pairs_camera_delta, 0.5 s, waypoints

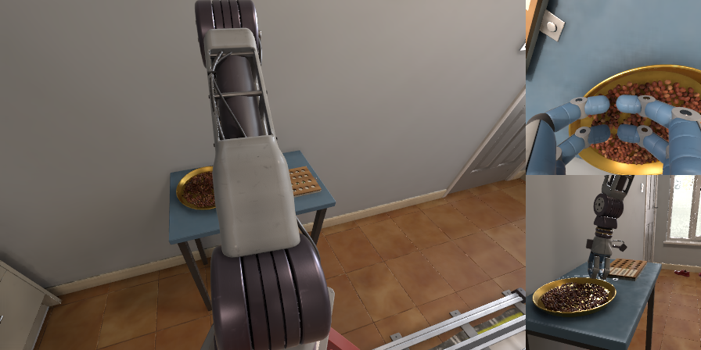R -136 34 960, -15 65 74, -62 53 -58, 6, tips 18 -11 130, 18 11 130, -18 12 130, -18 -12 130. Head -69 42. Camera 707, 0 -75 -66

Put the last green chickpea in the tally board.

position x=-67 y=+17 z=+0 rotation rx=-0.4 ry=-3.7 rz=-2.6 grip=+1 thumb thumb_x=+0 thumb_y=+0 thumb_z=+0 index index_x=+0 index_y=+0 index_z=+0 middle middle_x=+0 middle_y=+0 middle_z=+0 ring ring_x=+0 ring_y=+0 ring_z=+0
